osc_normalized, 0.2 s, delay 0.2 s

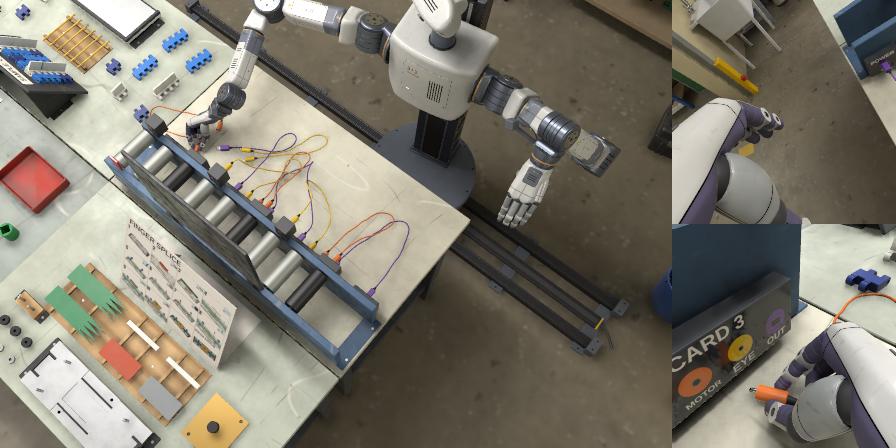R 593 -588 15, 58 17 -80, 27 -96 0, 1, tips 16 36 124, 16 60 125, 7 45 63, -10 41 57, -22 42 51. L 451 399 417, 0 0 -100, -100 0 0, 96, tips 15 12 123, 21 -106 124, 4 -106 125, -13 -107 122, -28 -104 102. Base. Camera 1215 407 1880, -31 -22 -93, -52 85 -3

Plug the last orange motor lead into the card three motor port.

[-0.014, 0.056, 0.096, 0.008, 0.010, -0.147, 1.00, -0.006, -0.006, 0.006, -0.006, 0.006, 0.006, 0.000, 0.000, 0.000, 0.004, 0.008, -0.008, 0.000, 0.000, 0.000, 0.000, 0.000, 0.000, 0.000, 0.000, 0.000, -1.00, 0.000, 0.000, 0.000, 0.000, 0.000, 0.000, 0.000, 0.000, 0.000, 0.000, 0.000, 0.000, 0.000, 0.000, 0.000, 0.000, 0.000, 0.000]
